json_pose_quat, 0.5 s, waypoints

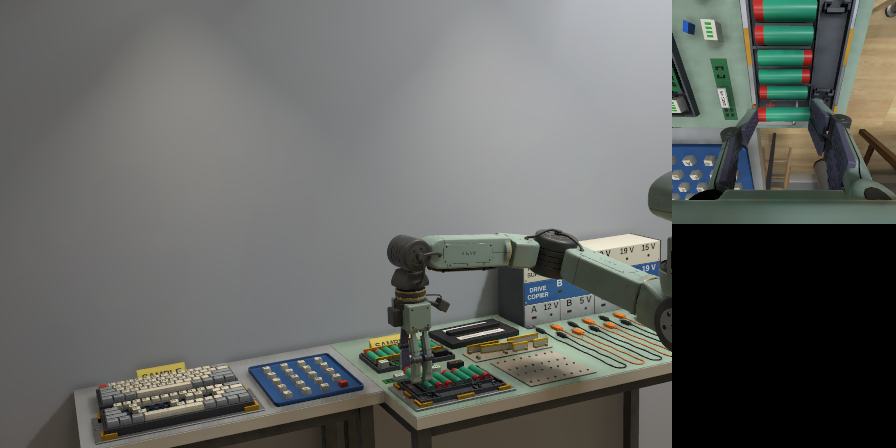R 656 322 858, 0 1 -100, -97 25 0, 64. Camera -548 1328 1453, 81 -56 -18, -58 -82 -6
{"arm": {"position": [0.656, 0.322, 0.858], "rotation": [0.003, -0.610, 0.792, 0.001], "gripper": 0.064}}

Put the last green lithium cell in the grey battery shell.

{"arm": {"position": [0.656, 0.322, 0.841], "gripper": 0.060}}
